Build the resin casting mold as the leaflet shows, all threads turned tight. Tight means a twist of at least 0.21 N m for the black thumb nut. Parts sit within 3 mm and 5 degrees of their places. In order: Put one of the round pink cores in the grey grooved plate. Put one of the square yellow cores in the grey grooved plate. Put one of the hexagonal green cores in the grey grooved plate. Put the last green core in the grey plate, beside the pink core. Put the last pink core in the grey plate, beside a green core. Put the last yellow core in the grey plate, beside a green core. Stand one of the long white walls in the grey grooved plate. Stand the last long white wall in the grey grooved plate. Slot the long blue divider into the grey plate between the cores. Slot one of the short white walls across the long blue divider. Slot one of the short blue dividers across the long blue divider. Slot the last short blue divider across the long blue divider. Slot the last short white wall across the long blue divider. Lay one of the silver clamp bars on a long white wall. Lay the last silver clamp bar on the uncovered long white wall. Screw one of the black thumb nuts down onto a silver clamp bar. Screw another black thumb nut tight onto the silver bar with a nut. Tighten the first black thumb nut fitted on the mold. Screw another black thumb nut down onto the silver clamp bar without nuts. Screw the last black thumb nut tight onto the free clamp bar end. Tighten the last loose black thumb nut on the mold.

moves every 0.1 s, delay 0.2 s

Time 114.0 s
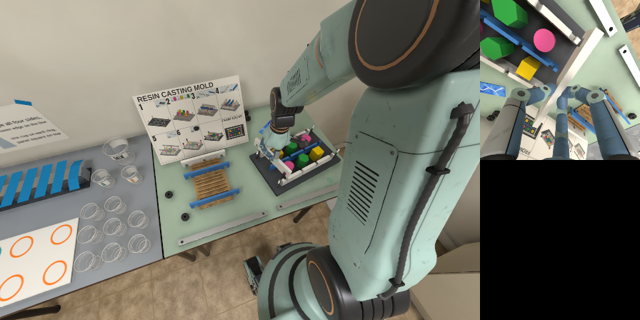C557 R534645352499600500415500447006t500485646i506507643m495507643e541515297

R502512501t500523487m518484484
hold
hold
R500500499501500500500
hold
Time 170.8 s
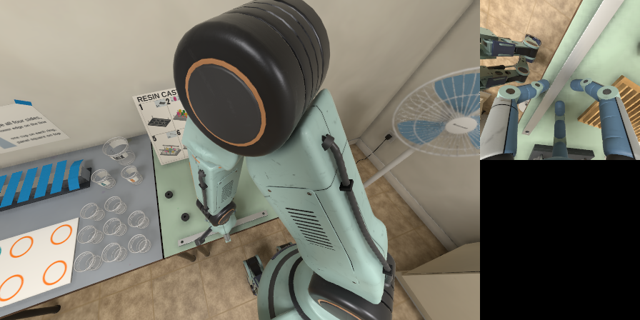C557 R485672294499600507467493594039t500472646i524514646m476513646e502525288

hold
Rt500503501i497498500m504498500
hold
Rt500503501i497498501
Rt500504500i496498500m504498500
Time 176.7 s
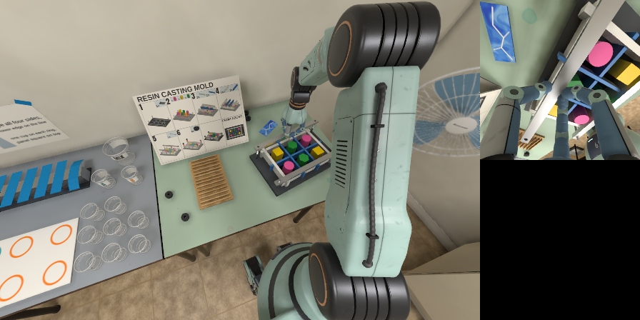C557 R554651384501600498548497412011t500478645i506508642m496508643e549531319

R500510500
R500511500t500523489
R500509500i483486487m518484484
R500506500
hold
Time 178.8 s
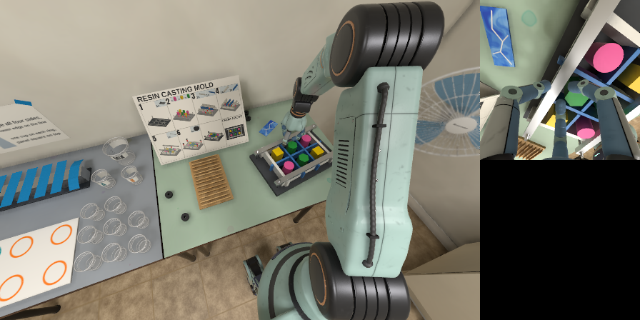C557 R554657384499600503547503412033t500475646i521512646m479513646e549533321

R500499500
R499492500500499500500
R497484498500497500500i501500500
R490480492500491500500
R481479484500483500500t500497501i503501501m498501500
R469486474500473499500
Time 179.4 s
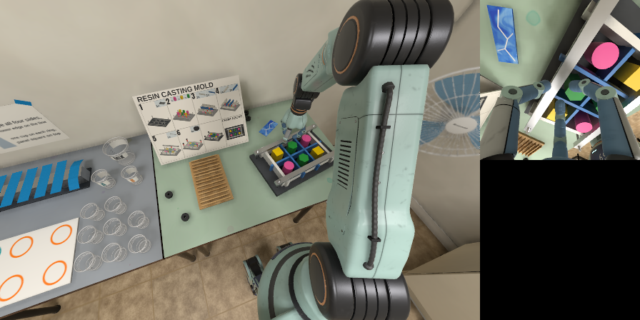C557 R552651382499600503552503415034t500475646i522513646m478513647e548529317

R460495468500465499500t500497500i502501500
R456499465500461499500t500499500
R455500464499460499500m499500500
R456500464499461499500
R456500464499461500500
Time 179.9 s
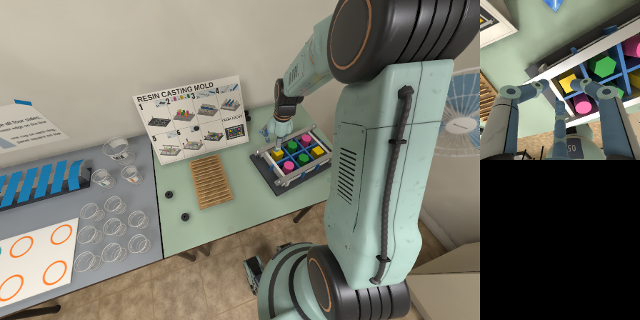C557 R531647365500600503593501464039t500472647i524514646m476514647e539521306

R455500464499460500500
R455500464500460500500
R456500464499461500500
R455500465499460500500
R455500465499460500500
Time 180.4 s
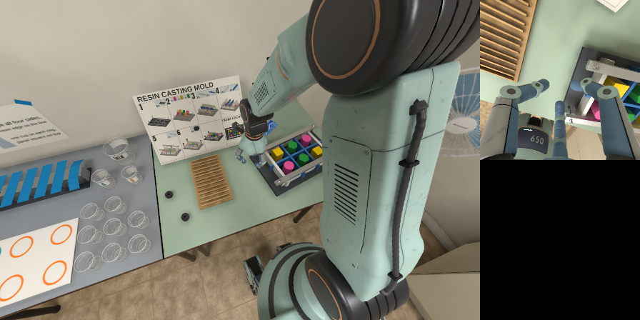C557 R507647346500600502593499538040t500472647i524514646m476514647e530516296

R456500465499461500500
R455501464499461500500
R455501464499461500500
R455500465499461500500
R455502465499460500500
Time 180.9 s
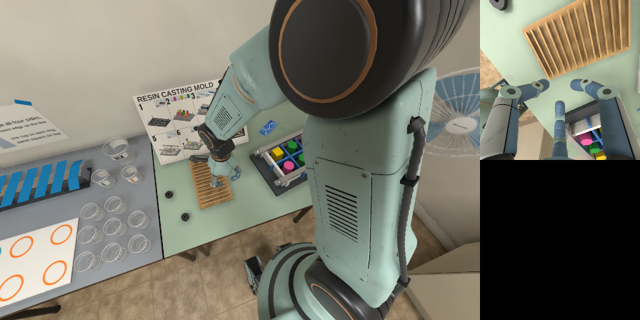C557 R482648326500600502541498591040t500472647i524514646m476514647e521516289

R455509465499460500500
R455519465499461501500
R458532467498464501500
R463540472499468500500
R475534481499478500500
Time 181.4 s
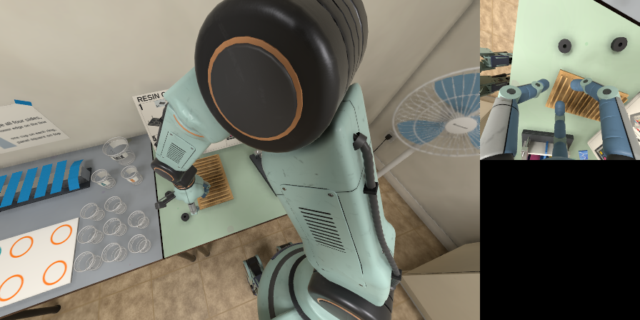C557 R458656306500600501468499595040t500472647i524514646m476514647e504522286

R486523489499488501500
R495511496
R499503499500499501500
hold
hold
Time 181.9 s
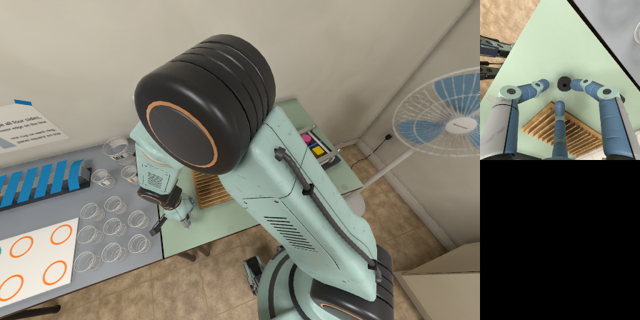C557 R450666300500600500447500585040t500472647i524514646m476514647e494530286

hold
R497503503
R494506504
R494511503
R497514502
R499513501
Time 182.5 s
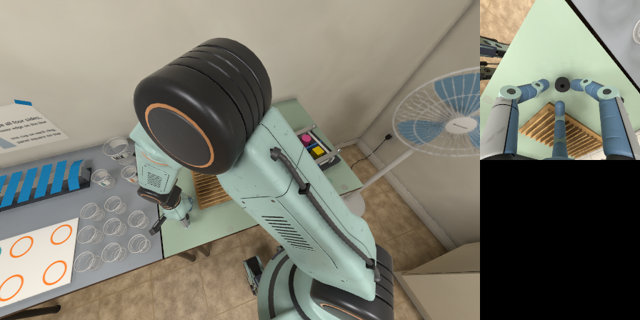C557 R448668301500600500448500585040t500472647i524514646m476514647e492532287

R500509500
hold
R500501500
hold
Rt500511500i491495501m509495500
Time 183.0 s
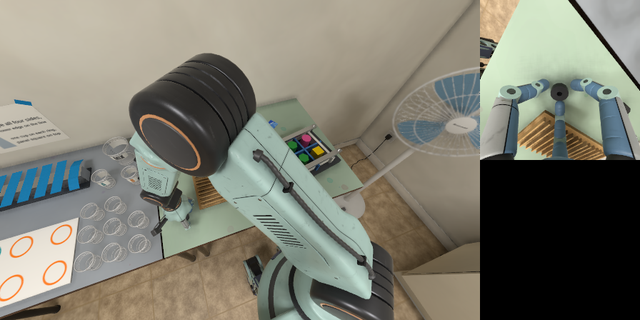C557 R448673302500600500448500585040t500472647i524514646m476514647e489535288

Rt500505499i496497499m506497498
Rt500504500i497498500m504498500
Rt500503499i497498499m503498499
Rt500508498i491495497m509495497
Rt500514494i483491492m516491492
Rt500517492i480488488m520488488
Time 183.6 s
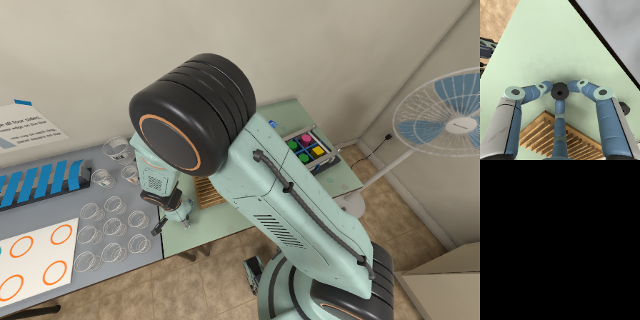C557 R448673302500600500448500585027t500479647i519511646m482511646e489535288

Rm519489489
Rt500515493i481488489
Ri482489490
hold
hold
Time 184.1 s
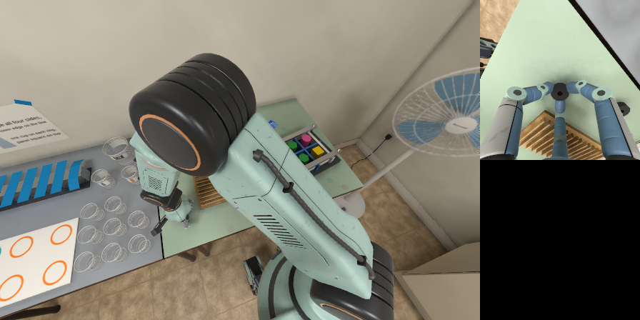C557 R448673302500600500448500585022t500481646i517510646m484510646e489535288

R500493500
R501485501
R507472502499495500500
R516460505499489500500
R529454510500479500500
R540453513500470500500
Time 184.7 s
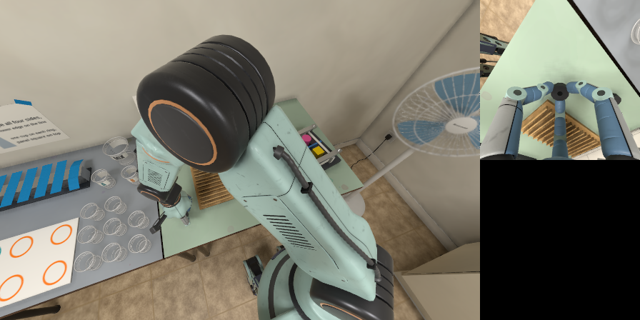C557 R451661303500600500441500581022t500481646i517510646m484510646e498527286

R547463515500465500500
R550475516500463499500
R550488517500463499500
R551497517501462499500
R551500517501462499500i482488490m518489490
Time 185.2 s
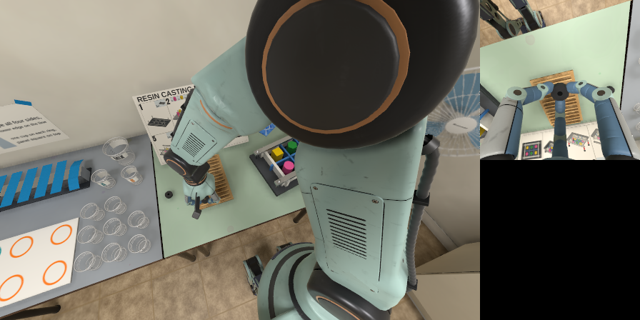C557 R476644311499600500404499529022t500481646i517510646m484510646e521513282

R551500517500462499500
R551501517500462499500
R550501517501462499500
R550500517501462499500
R551500517501462499500
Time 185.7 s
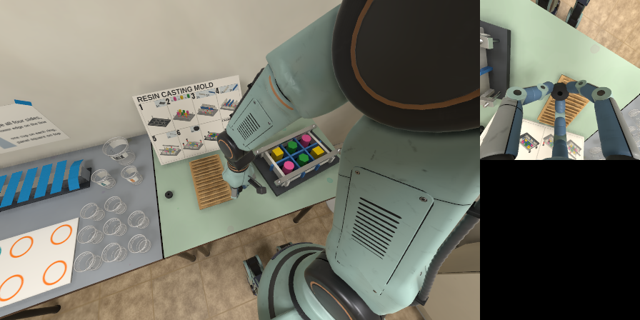C557 R504644320499600501409500458022t500481646i517510646m484510646e533509281

R551501517501462499500
R550502517501463498500
R546505516501466498500
R539509513500471499500
R527513509500480499500
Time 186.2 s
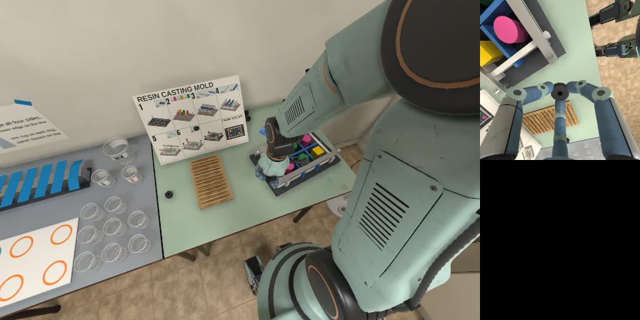C557 R531645329500600501457501410022t500481646i517510646m484510646e541509283

R516514506501489499500
R507509503501495499500
hold
R500501500
Rt500516492i482487489m517488490
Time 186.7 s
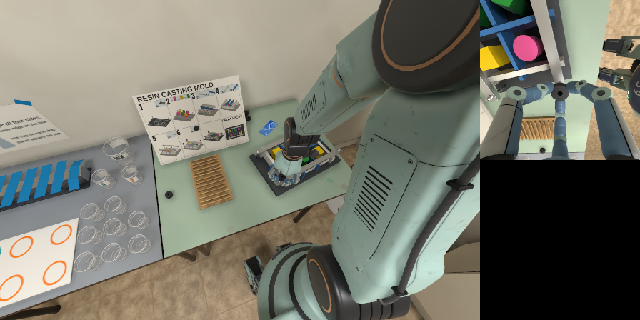C557 R540650332500600501476502403022t500481646i517510646m484510646e543511289

hold
hold
R498502500500500499500
R496504500
R497506500500500499500
R499506500
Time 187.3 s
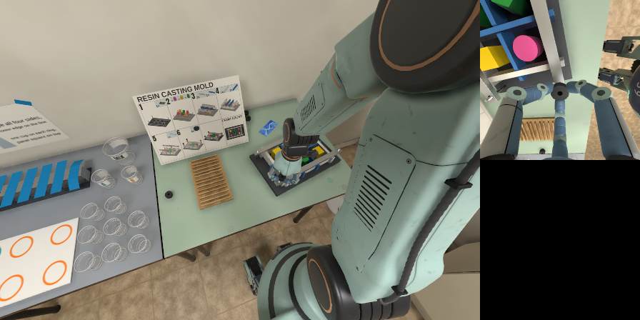C557 R539651332501600502476502403022t500481646i517509646m483509646e542512291

R500506500
R501506500
R501506500
R500506500
hold
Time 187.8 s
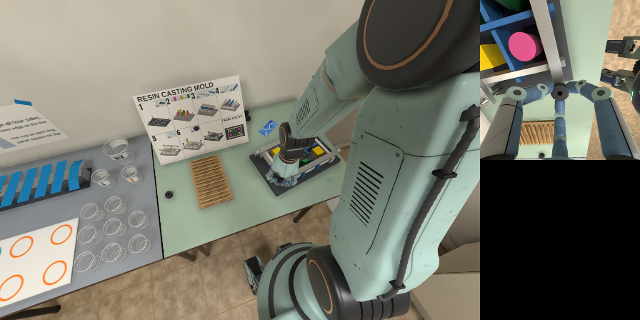C557 R539654332502600502476502403022t500481646i517509646m483509646e541513294

hold
hold
R500501500500524500500t500515493i484488490m516490491
R500501501500548501500t500514493i485488491m515491492
R500501501500557501500t500513494i486490492m513491493
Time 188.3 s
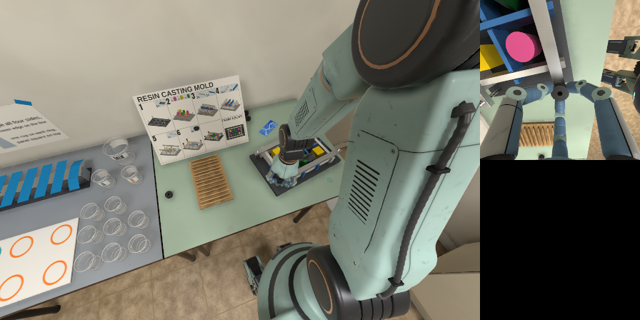C557 R538655332502600502463502407022t500481646i517509646m484509646e541514295

R500501501500559501500
R501502501500559501500t500512495i486491493m512491494
R501502501500559500500m511491494
R501501501500559500500
R501501501500558500500
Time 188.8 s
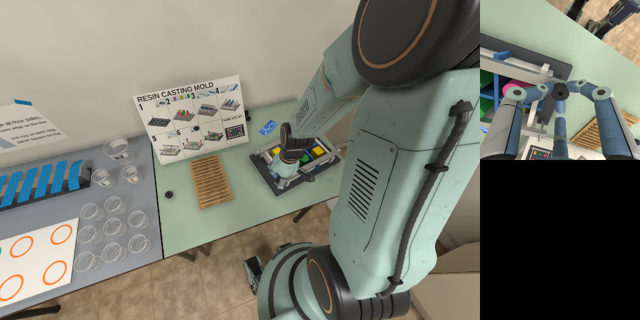C557 R539655333501600500401501490023t500481646i518509646m484510646e541514295

R501502501500559500500
R501502500500559500500
R501501500500559500500t500511495i486493493m509491495
R501501500500558500500
R501502500500558500500
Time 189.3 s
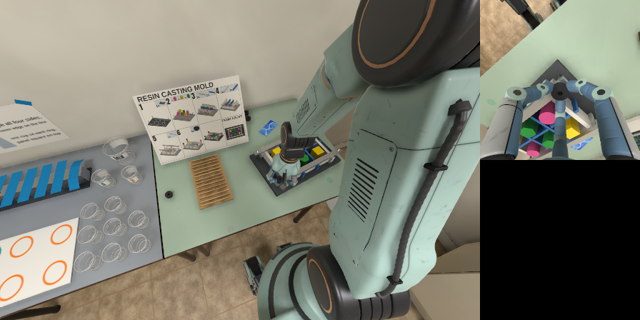C557 R539655333500600500446500584023t500480646i518509646m484510646e542514295

R501502500500559500500
R501501500500559499500
R501501499500559499500t500513494i486492493m511492494
R501502499500559500500i485492493
R501501499500559500500m512492494
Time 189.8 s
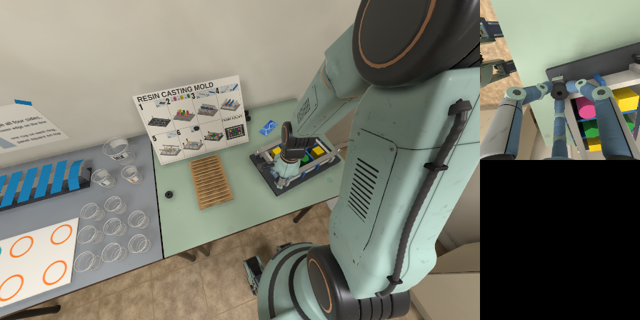C557 R539655332500600500549500587023t500480646i518509645m483509646e542514295

R500501499500559499500t500514494
R500502499500559499500
R500501500500558499500
R500501500500559499500
R500502500500559500500
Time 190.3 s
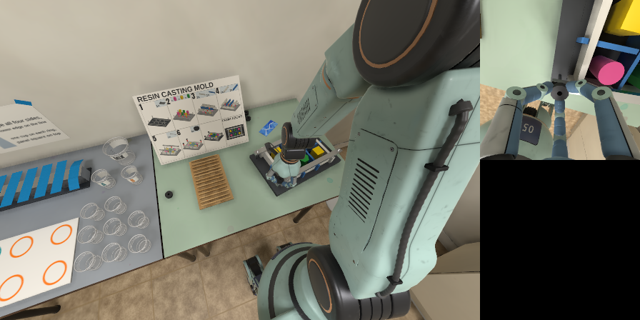C557 R539655332500600500600500496023t500480646i517509646m483509646e542514295

R500502500500559500500t500510496i489494495m509493495
R500501500500559499500t500503499i496498499m503498499
R499501500500551499500t500499500i501500500m499501500
R500502500500510500500t500497500i503501500m498502500
R501502500500467500500t500495500i504502500m496502500
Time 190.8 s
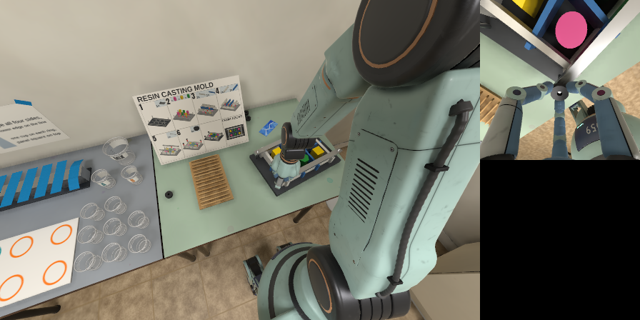C557 R539655332500600500546500411025t500479646i518510646m482510646e542514295

R501501500500447500500
R500499500500443500500m497502500
R500499501500442500500t500498500i502501500m498501500
R500500501500441501500i501501500m498501500
R500500501500441501500i501501500
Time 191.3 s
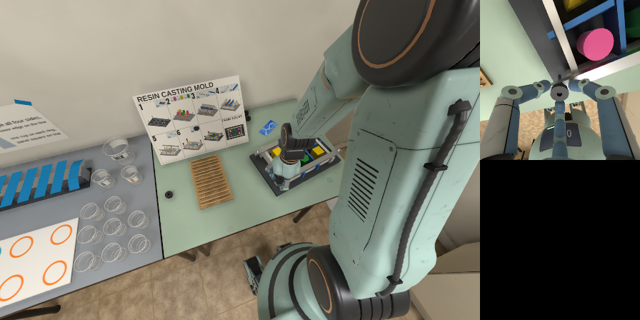C557 R539656332501600500598499478034t500474646i522512646m478512646e541514295

R500500500500442500500
R500500500500442500500i501501500m499501500
R500500500500442500500
R500500500499442501500
R500500500499442501500
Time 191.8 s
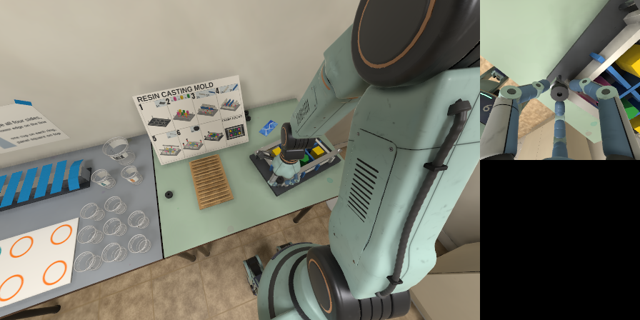C557 R539656332501600500563499578037t500473646i523513646m477513646e541514295

R500500500500442500500
R500500500500442500500
R500500500500442500500
R500500500500442501500
R500499500500442501500
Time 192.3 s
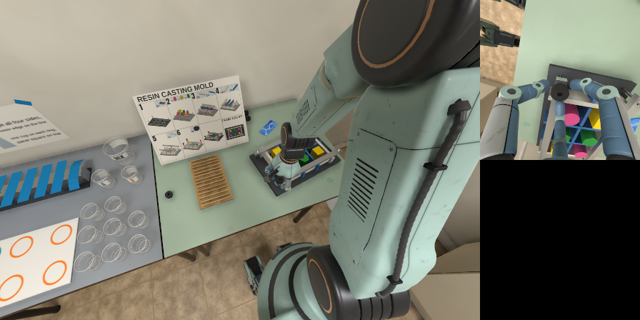C557 R539656332501600500460500591038t500473646i523513646m476514646e541514296

R500499500500443500500
R500500500500442500500
R500500500500442500500
R500500500500442500500
R500500500500442500500
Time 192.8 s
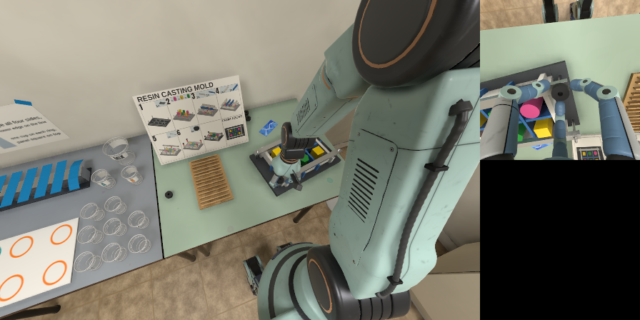C557 R539655332500600500400500505038t500473646i523513646m476514646e542514295

R500500500500442500500
R500500500500441501500t500504500i496498500m504498500
R500500500500441501500
R500500500500447500500t500504500
R500500500500467500500t500504500i496498500m504498500
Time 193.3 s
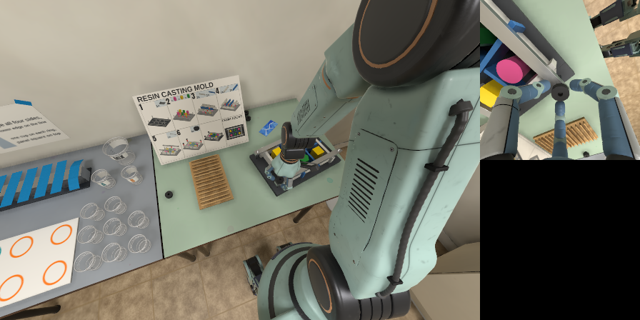C557 R539655332500600500450500413033t500476646i521512646m479513646e542514295

R500500500500488500500t500501500i500501500m500499500
Rt500504499i495497498m505497498
Rt500508496i489493494m511493494
Rt500513494i482489491m518490491
R500500500500504500500t500508496i489493494m512493494
R500499500500525500500
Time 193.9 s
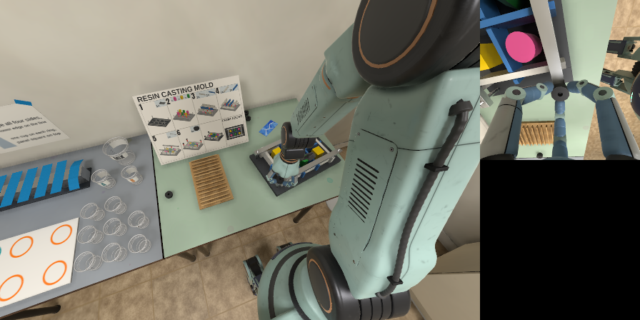C557 R539655332500600500478500402024t500481645i517510645m482510646e542514295

R500499501500547500500i489494495
R501499501500556499500t500509496i487494494m512492494
R501499500500558499500t500510496i485492493m514491493
R500500500500558500500t500512495i484491491m516489491
R501499500500558500500
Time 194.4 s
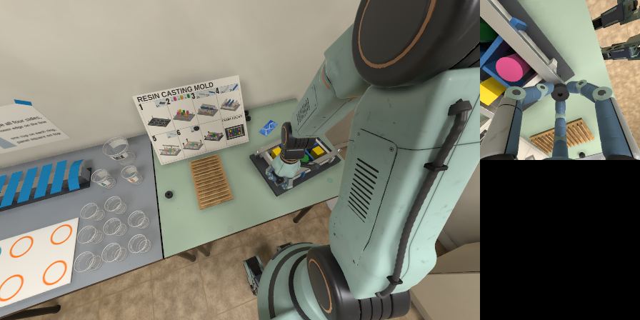C557 R539655332500600500421500439023t500481645i517510645m483511645e542514295

R501499500500558499500m515489491
R500500500500558499500
R500499500500558500500
R501499500500558500500
R501500500500558500500
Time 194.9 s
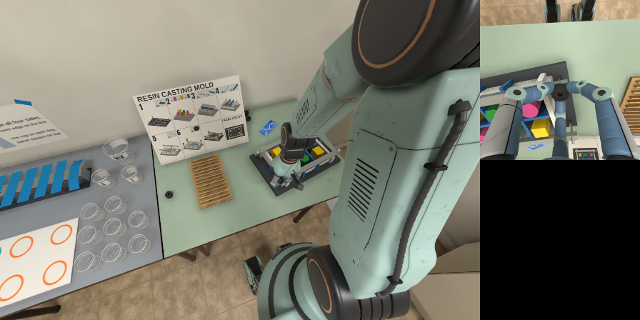C557 R539656332500600500410500543023t500481645i517510645m483511645e542514295

R500499500500558499500
R500499500500558499500
R500500500500559500500
R500499500500559500500
R501499500500558499500
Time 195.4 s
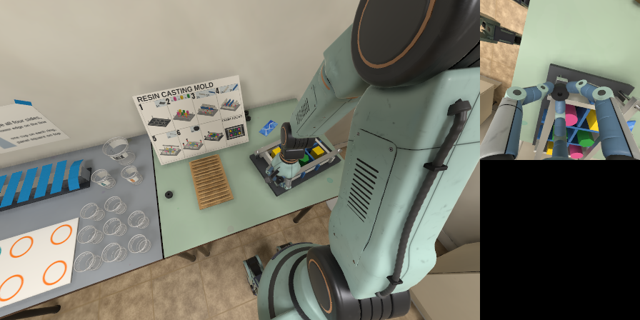C557 R539656332500600500497500600023t500481646i517510645m483510645e542514296

R500500500500557499500t500512494m514489492
R500499500500558500500
R500499500501558500500
R500500500500558499500
R500499500500559499500
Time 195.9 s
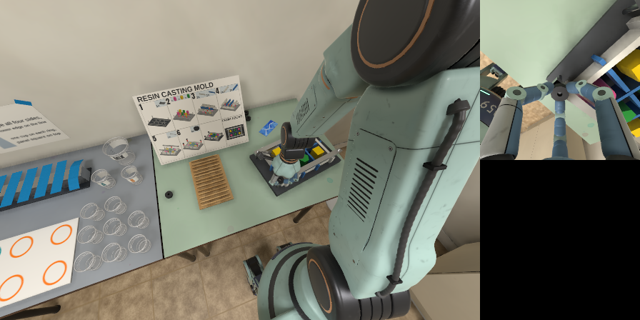C557 R539656332500600500588500548023t500481646i517510645m483510645e542514295

R500499500500559499500
R500500500500558500500
R500499500500558500500t500509496i488494494m511491494
R500499500500558499500t500503499i496498498m504497498
R500500500500550499500t500499500i501500500m499500500
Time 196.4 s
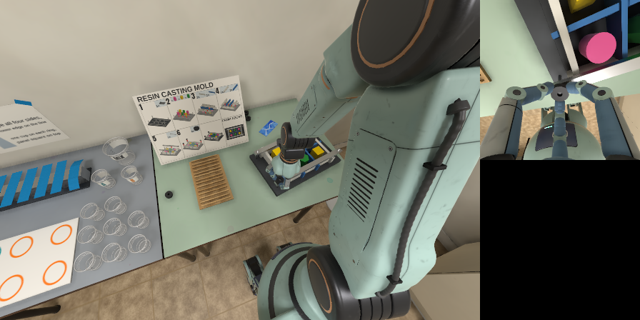C557 R539656332500600500583500444023t500481645i517510645m482510645e542514296

R500499500500510500500t500497500i503501500m497502500
R500499500500466500500t500496500i503502500
R500500500500446500500m498501500
R500500500500443500500t500498500
R500500500500442501500t500498500i502501500m498501500
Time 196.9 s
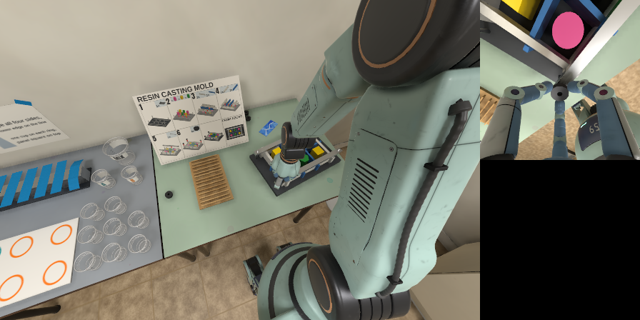C557 R539655332500600500572500431030t500477646i520512645m480511646e541514295

R500500500500442501500t500498501i502501501
R500500500500442500500t500498501i502501501m498501501
R500500500500442500500i502501501m499501501
R500500500500442501500t500499500
R500500500500442501500
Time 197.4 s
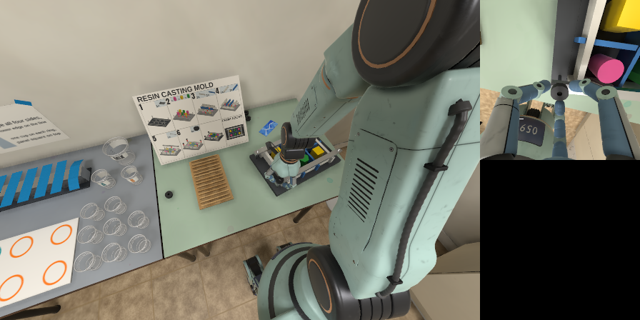C557 R539655332501600500594499533036t500474647i522513646m477513646e541514295

R500500500500441500500
R500500500500442500500
R500500500500442500500
R500500500500442500500
R500500500499442500500
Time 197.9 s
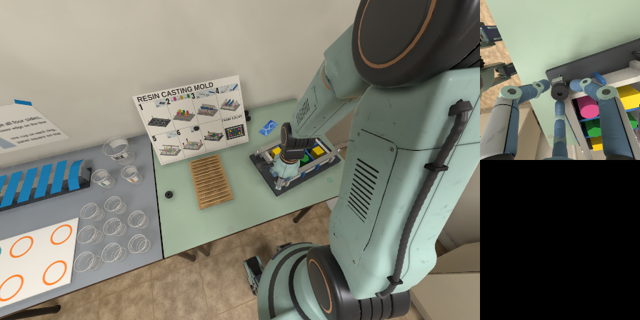C557 R539655332500600500513500599037t500473647i523513646m477513647e542514295

R500500500499442500500
R500500500500442501500
R500500500500443501500
R500500500500442500500
R500500500500442500500
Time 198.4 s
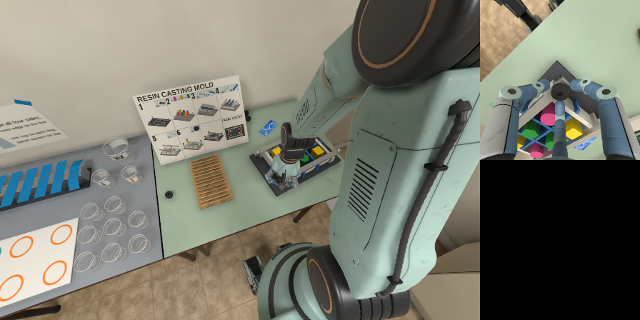C557 R539655332500600500418500557037t500473647i523513646m477513647e542514295

R500500500500442500500
R500500500500442500500
R500500500500441501500
R500500500500442501500t500505500i496498500m505497500
R501500500500443500500
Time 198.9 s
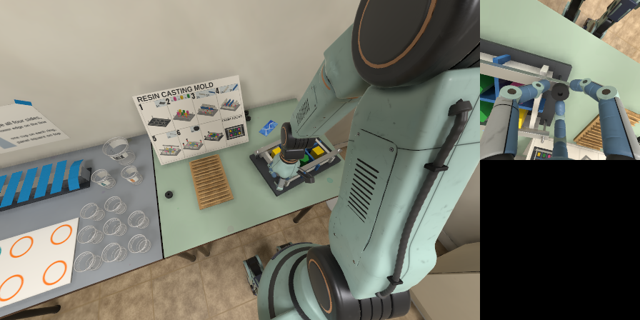C557 R539655332500600500412500452037t500473647i523513646m477513647e542514295

R500500500500446500500t500505500i496498500m505497500
R500500500500466500500t500504500i496498500m503498500
Rt500502499i498498499m504498498
Rt500506497i492495496m510495495
R500500500500500500500t500507496i491494495m511494494
